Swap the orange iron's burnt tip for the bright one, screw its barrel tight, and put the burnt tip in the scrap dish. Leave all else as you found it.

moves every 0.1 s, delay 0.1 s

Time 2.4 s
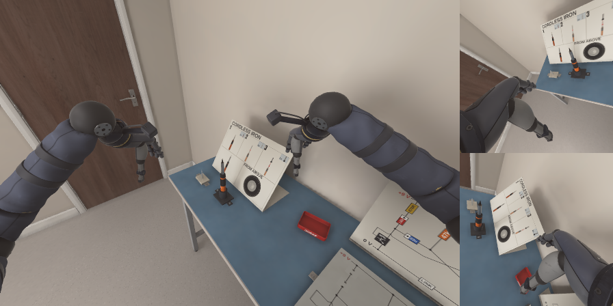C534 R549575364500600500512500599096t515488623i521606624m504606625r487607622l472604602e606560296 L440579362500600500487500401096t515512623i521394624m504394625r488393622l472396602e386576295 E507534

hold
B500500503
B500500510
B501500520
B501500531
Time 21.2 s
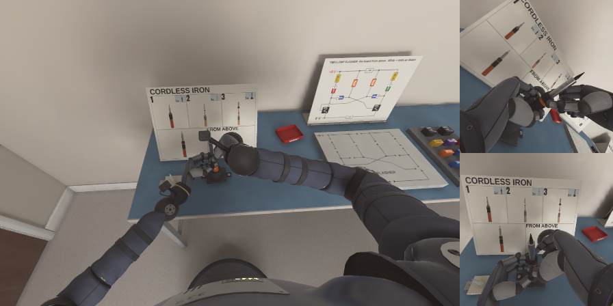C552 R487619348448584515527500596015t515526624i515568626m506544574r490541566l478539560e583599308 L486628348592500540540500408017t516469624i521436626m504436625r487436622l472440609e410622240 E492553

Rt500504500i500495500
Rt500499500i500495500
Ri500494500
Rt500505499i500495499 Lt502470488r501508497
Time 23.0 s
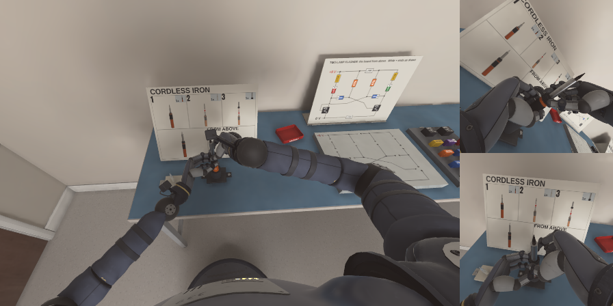C552 R486618348445584501502500600007t513529624i521558625m506544564r490541557l478541552e592592309 L486628348592500540540500408018t515470624i521437625m504436625r488436622l472440609e410622240 E492553

R503502503499484499500 L497500499t502469487r500507497l501502500
R503504503499484499500t502524491i500482492r499501499
R503505502499484499500t494518493i503481491
R503505501498484499500
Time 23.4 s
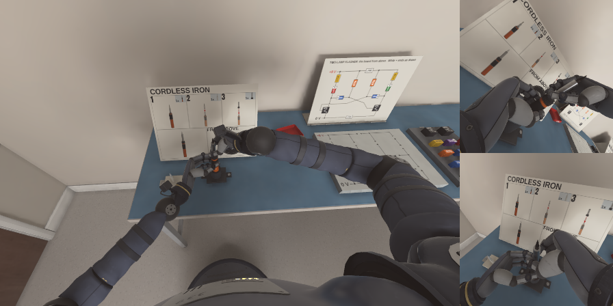C552 R486618349447584487478500597000t525538622i516555623m506545563r490542556l478541551e596587310 L487628348592500540540501408018t515470624i521438625m504437625r487436622l473440609e411622240 E492553

R503505502498483499500
R504504504499483499500e506483506
R504504505499484499500e504483507 Lr501506498l500501500
R504503505499485499500r500501500 L494501498
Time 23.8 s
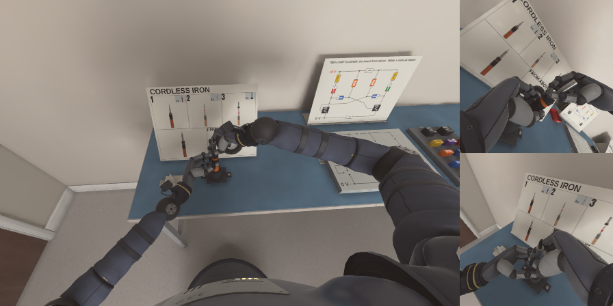C552 R486618348452583473454502589000t523543620i521551622m506545563r490542556l478542551e597580314 L487628348592500540540501408018t515470624i521437626m504437625r487436621l473441609e411622240 E492553

R504503504499491499500i499485493
Rt494514495
Ri499483492
Rt494515494
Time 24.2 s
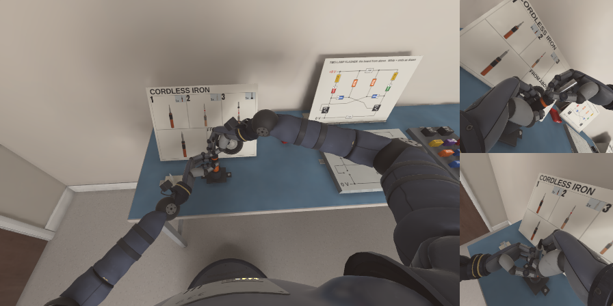C552 R485618348455583468444502583000t524542621i521552623m506545563r490543556l478542551e596579315 L487628349591500540540501409018t515470624i521437626m504437625r488436622l473441609e411622240 E492553

R500500500500500500500t495516493i500482491
hold
L495500497
Rt497516493
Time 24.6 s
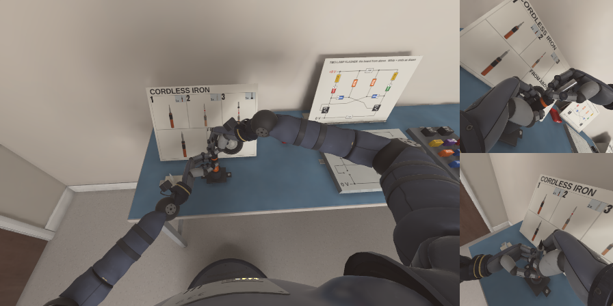C552 R484618348454583468444501583000t521542621i517552623m506545563r490543556l478542551e596579315 L486628348592500540540500408018t515470624i521437626m504437625r488436622l473440610e411622240 E492553

hold
R504502503t498510496i502488495
R507504504499500500500t500502499i501497499
R508505505498501500500t500498500i500502500
R508504505499501499500t499497500i499503500
R506504503t498497500i499504500
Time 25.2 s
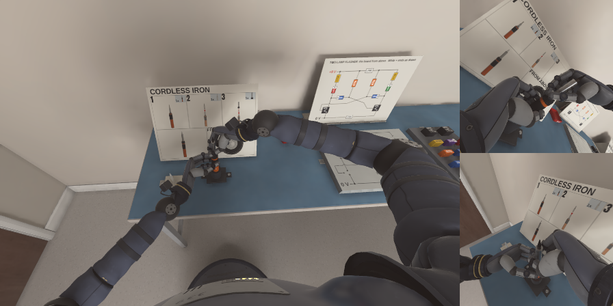C552 R485618348453582467444502583000t524540622i517553624m506545563r490543556l478542551e597579314 L487628348592500540540500408018t515470624i521437626m504437625r488436622l473440610e411622240 E492553

R505504503500500498500t496495500i498506500m500500501r500499501l500500501
Rt492484501i498517501m500498504r500498503
Rt489481502i498519501m500497506r500499503l501498505
R503503501499501500500t487481502i499517501m500499505r500498506l500499503
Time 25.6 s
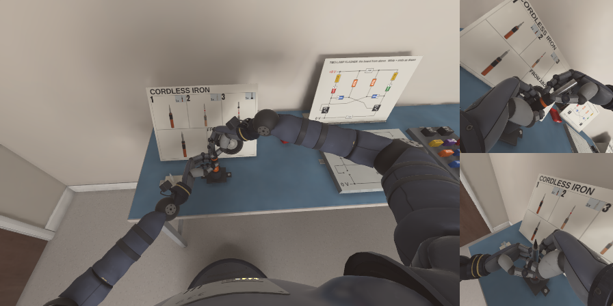C552 R486618349454582467444502583005t524533622i516562624m506545564r490542557l478542552e597579314 L486628348592500540540501408018t515470624i521437626m504437625r488436622l473440610e411622240 E492553

Rt491490501i500504501m500500506r500499505l501498506
R500500499501500499500t499500500i500498500m500501506r500500504
Rt502505500r500500502l501499504
R499500499501501499500t503505500i500498500r500500502
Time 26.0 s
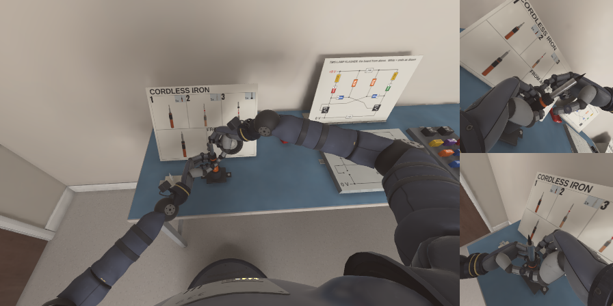C552 R487619349454583467444502583028t512516624i515575625m506543572r490541563l479539558e597579314 L486628348592500540540500408017t515470624i521437626m504437625r488436622l472441610e410622240 E492553

R499500499500503499500
R499500499500506499500r500500502
R500499498501511500500
R500499497501514500500
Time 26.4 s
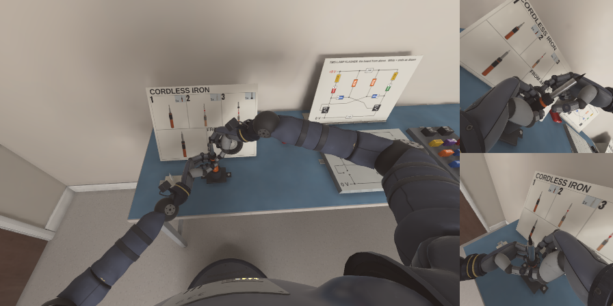C552 R487619349454583470448503586022t515521624i515573625m506544574r490541565l479539560e597579314 L486628348592500540540500408017t515470624i521437626m504437625r488436622l472441610e410622240 E492553

R500500497500516500500
R499500497500517500500
R499500497501518500500
R500500497501518499500e492513497
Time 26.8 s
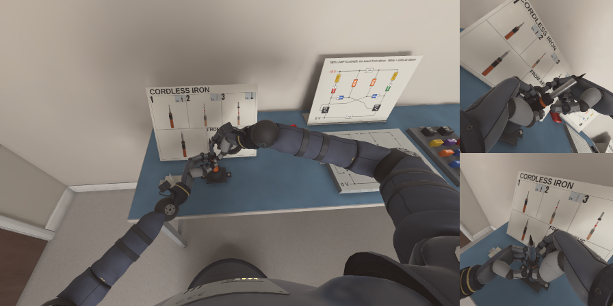C552 R487619349448584482470502595022t515521624i515573625m506544574r490541566l479539560e597584311 L486628348592500540540500408017t515470624i521437626m504437625r488436622l472441610e410622240 E492553

R499500497501518499500
R499500497501518500500
R499500497501518500500
R499499497501517500500
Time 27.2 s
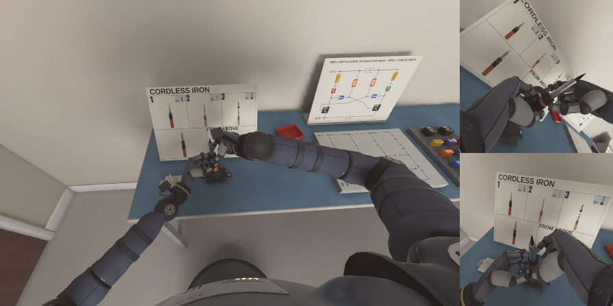C552 R487619348446584498497501600022t515521624i515573625m506544574r490541566l479539560e593591309 L486628348592500540540500408017t515470624i521437626m504437625r488436622l472441610e410622240 E492553

R499499497501516500500e483511501
R499500498500515500500
R499500498500510499500
R499500499500506499500
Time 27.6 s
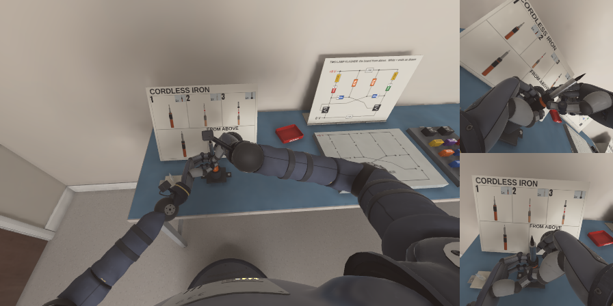C552 R487618348446584512521500598022t515521624i515573625m506544574r490541566l479539560e586596309 L486628348592500540540500408017t515470624i521437626m504437625r488436622l472441610e410622239 E492553

R499500499500503500500
R499500500500502500500
R499500499
hold
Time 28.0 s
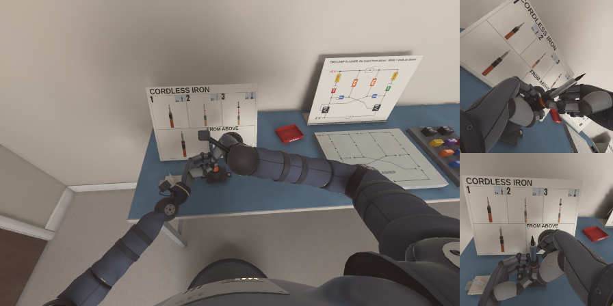C552 R487619348448584515528500596022t515521624i515573625m506544574r490541566l479539560e583597309 L486628348592500540540500408017t515470624i521437626m504437625r488436622l472441610e410622239 E492553

hold
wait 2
R501500499501500500500t500504500i500495500
R502500498502500500500
Rt500504500i500494500
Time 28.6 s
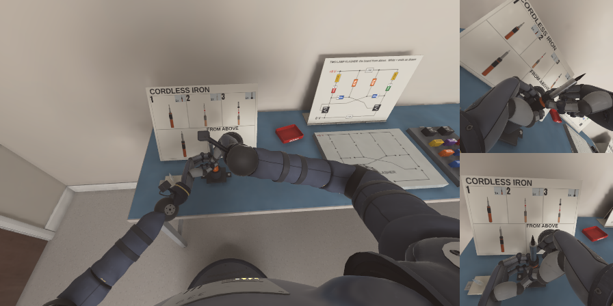C552 R487619348448584516528499596021t515521624i515572625m506544574r490541566l479539560e583597309 L486628348592500540540500408017t515470624i521437626m504437625r488436622l472441610e410622239 E492553

Rt500504500i500494500
Ri500494500
Rt500504500i500494500
Rt500504500i500494500
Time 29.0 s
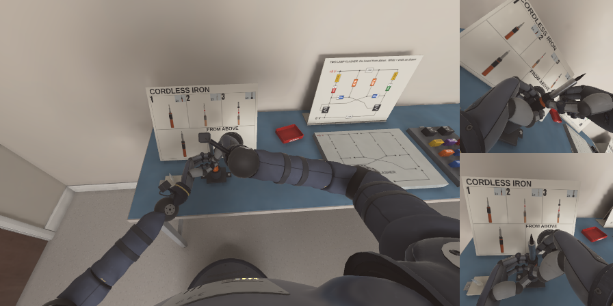C552 R487619347448584517528498596013t515526624i515565626m506544574r490541566l479539560e584598309 L486628348592500540540500408017t515470624i521437626m504437625r488436622l472441610e410622239 E492553

Ri501495498
Rt502514496i503485494m500500498r500500498l500500498
Rt503524491i505476489m500500497r500500497l501500497
Rt503528489i505473488
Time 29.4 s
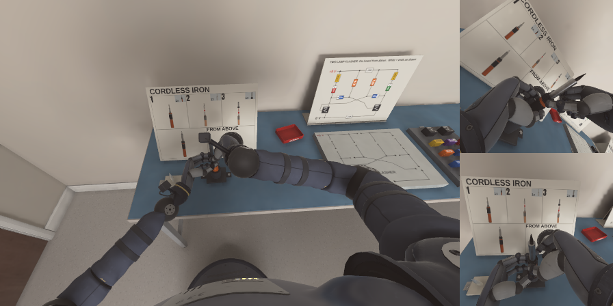C552 R487619347448584517528498596009t516529624i518562625m506544572r490541565l479539558e584598309 L486628348592500540540500408017t515470624i521437626m504437625r488436622l472441610e410622239 E492553

Ri503473488m500500497r500500497l501501497
Rt501526490m500500497r500500497
Rt503526490m500500497l500500498
Rm500500497r500500497l500500498
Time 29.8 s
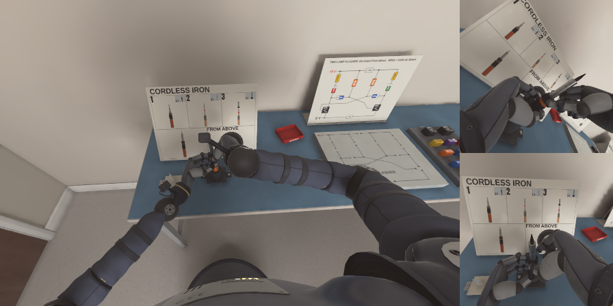C552 R487619347448584517528498596009t515529624i515562625m506544568r490540561l479539555e584598309 L486628348591500540540500409017t515470624i521437625m504437625r488436622l472441610e410622239 E492553

hold
Rm500500497r500501497l500501498
R500499500500499500500
R500499500500493500500m500500497r500501498l500501498
R500499501500486500500 Lt503469488l499501499
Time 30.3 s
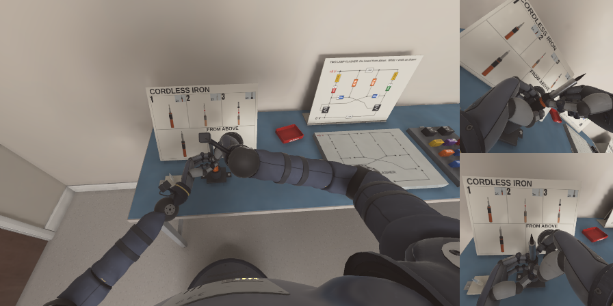C552 R487619347447584514524498597009t515529624i515562625m507544565r490541558l479541552e586597308 L486628348592500540540500408017t515470624i521437625m504437625r488436622l472441610e410622239 E492553

R500499502500484500500e519485501
R500499502499484500500m500501498r500501499l500501499
R499499501499483500500
R499499501500483500500
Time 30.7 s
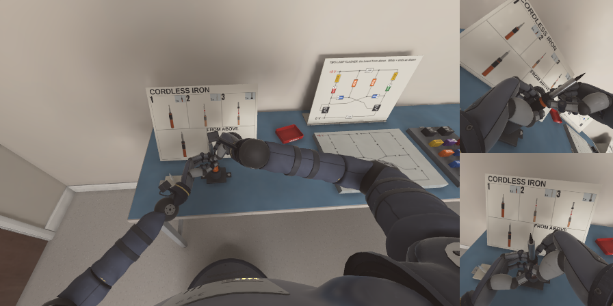C552 R487619348446584500499499600010t518528624i515561625m507545563r490542557l478542551e593591309 L486628348591500541541500409017t516470625i521438625m504437625r488436621l472441609e410622239 E492553

R499499500500483500500
R499499500499483500500
R499499501499483500500t500527490i505474489r499501499 Lt503469487r501505498l501501500
R499499501499483500500
